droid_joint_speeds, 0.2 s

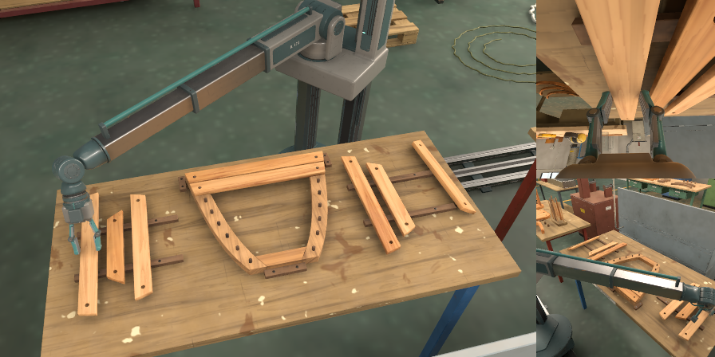R joints 9 88 284 284 27 -72 -63, 1141 -66 49, 33 39 -86, -76 65 0, 45. Torso joints 599. Base. Camera 1467 807 1156, -55 -41 -73, -59 81 0

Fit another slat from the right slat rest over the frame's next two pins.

[-0.03, 0.13, -0.051, -0.051, 0.08, -0.31, -0.32, 0.63, 0.000, 0.000, 0.000, 0.00]
